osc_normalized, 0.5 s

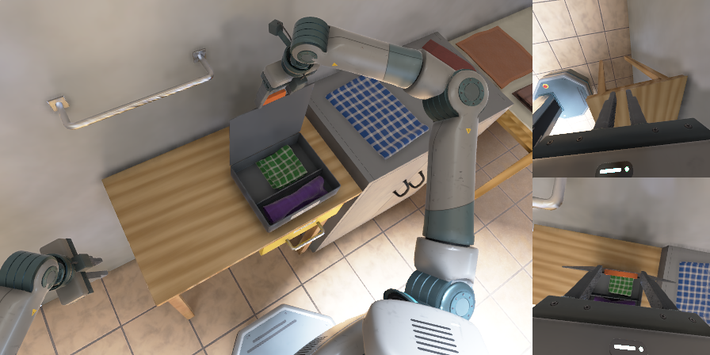R 692 -201 319, 30 1 -95, 3 -100 0, 89. L 543 382 142, 17 -21 -96, 98 0 18, 24. Base. Camera 200 199 1054, 35 -31 -89, -51 -85 9

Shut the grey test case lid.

[-0.004, -0.002, 0.001, 0.000, 0.000, 0.000, -0.21, 0.000, 0.000, 0.000, 0.000, 0.000, 0.000, 0.63, 0.000, 0.000, 0.000]
